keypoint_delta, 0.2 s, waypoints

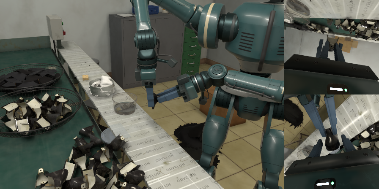R 35 373 761, 11 99 0, -2 0 -100, 62. L 70 369 761, -91 42 2, -2 1 -100, 19. Camera 1278, 0 42 91, 100 -1 0

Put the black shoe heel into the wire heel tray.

R500500501498501461500500538 L500500500501500518500500482
